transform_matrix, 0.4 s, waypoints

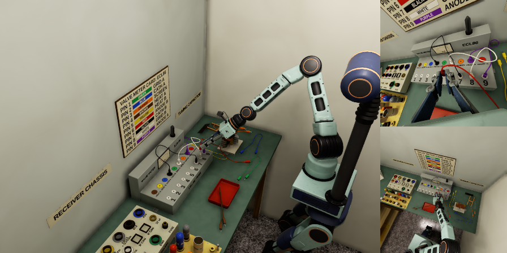R 574 148 221, 60 47 -65, 44 -87 -22, 11. Base. Camera -104 1265 1226, 47 -68 -56, -83 -56 0
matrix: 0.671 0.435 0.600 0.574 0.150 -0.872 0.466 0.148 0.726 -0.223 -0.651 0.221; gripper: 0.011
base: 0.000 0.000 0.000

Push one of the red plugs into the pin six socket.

matrix: 0.613 0.496 0.615 0.607 0.345 -0.868 0.356 0.180 0.711 -0.006 -0.703 0.147; gripper: 0.000
